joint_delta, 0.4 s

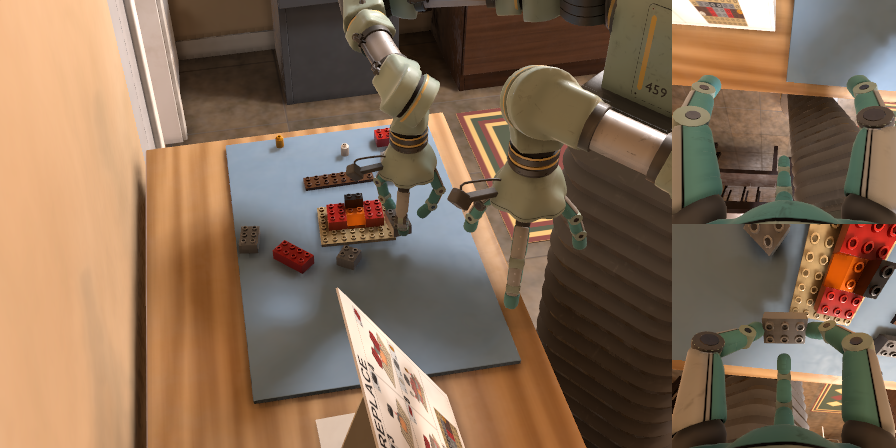R joints 76 63 -88 127 -134 103 -1, 381 -292 68, 0 0 -100, -84 -55 0, 46, tips 0 -33 146, 29 18 146, -22 13 145. L joints 100 12 -85 91 -121 120 -51, 482 -3 245, 0 0 -100, 0 -100 0, 142, tips 0 82 147, 71 -41 147, -71 -41 147. Torso joints 394. Base. Camera 1209 457 1066, -49 -55 -67, -72 69 -4

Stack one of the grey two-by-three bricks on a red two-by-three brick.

R479598518485522474515485t500505499i495492498m500500500 L500501499499500500498500 B500500500
